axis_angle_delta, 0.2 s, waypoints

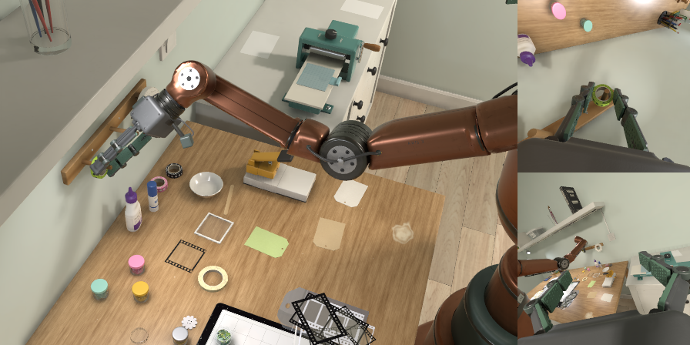R 466 -115 483, 34 94 -7, 93 -35 -13, 138. L 474 949 307, -3 77 -64, -43 57 70, 43. Camera -513 1108 1260, 63 -34 -70, -42 -91 6

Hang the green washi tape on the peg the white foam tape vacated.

right position: 0.0 0.0 0.0
left position: 0.7 0.7 -0.5; rotation: 0.25 -0.65 -0.72 0.5; gripper: 3.9
